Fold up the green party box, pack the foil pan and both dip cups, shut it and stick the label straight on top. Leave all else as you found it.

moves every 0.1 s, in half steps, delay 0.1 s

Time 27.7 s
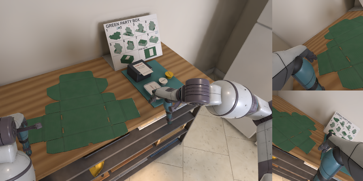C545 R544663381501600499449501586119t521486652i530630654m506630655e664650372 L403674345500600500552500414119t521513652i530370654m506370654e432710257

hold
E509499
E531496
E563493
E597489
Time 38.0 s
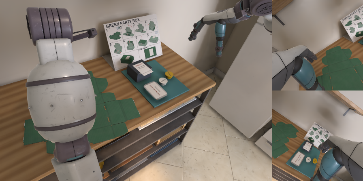C545 R582596418501600499443501582119t521486652i530630654m506630655e705582405 L445607372500600500558500418119t521513652i530370654m506370654e487630274

R501492499
hold
L501494499 B501500500
B508500500
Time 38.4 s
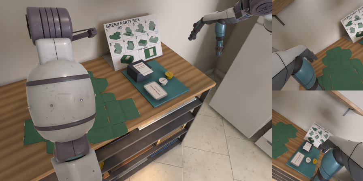C545 R582595418501600499443501582119t521486652i530630654m506630655e705582405 L445606372500600500558500419119t521513652i530370654m506370654e486630274

B520501500
B535502500
B548502500
B556502500
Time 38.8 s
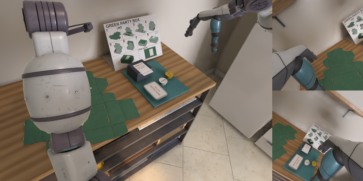C545 R577594425500600500443500582119t521486652i530630654m506630655e700581412 L439605380499600501558501419119t521514652i530370654m506370654e482630281

B560502500
B559502500
B554502500
B545502500
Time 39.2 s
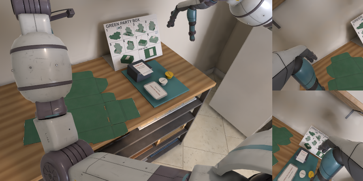C545 R560595448501600499443501582119t521486652i530630654m506630655e684581432 L422607402500600500558500419119t521514652i530370654m506370654e466630301

B533501500
B519501500
hold
hold
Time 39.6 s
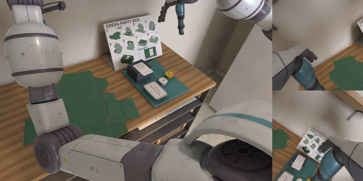C545 R551596459501600499443502582119t521486652i530630654m506630655e675581444 L414607413500600500558499419119t521514652i530370654m506370654e457630314

hold
hold
hold
hold
